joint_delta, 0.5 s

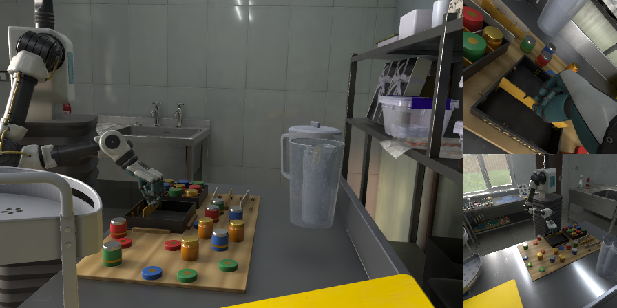R joints -20 17 122 2 -62 24, 354 -306 874, 7 1 -100, 98 -21 6, 0, tips 16 41 124, 21 54 124, 4 53 124, -10 40 66, -22 39 59. Torso joints 437. Base. Camera 355 -1533 1253, 20 96 -18, 98 -19 3

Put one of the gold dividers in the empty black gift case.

R498494484496517496500t502516493i499493497m500494497r500500500l501500500 B500500500
